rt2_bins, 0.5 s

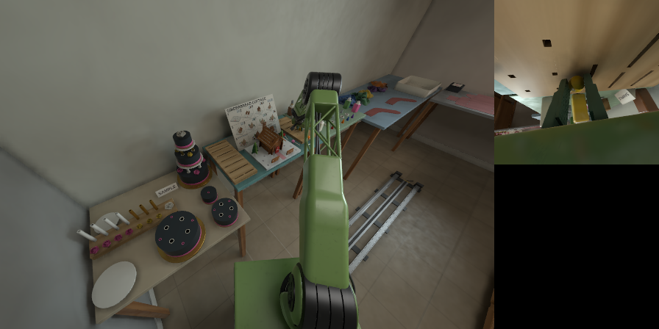R 1122 -313 880, 38 -33 -86, 65 76 0, 25. Base. Camera 21 189 1633, 70 -5 -71, -7 -100 0

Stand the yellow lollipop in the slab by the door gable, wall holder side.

0 128 128 128 128 128 128 157 128 128 128
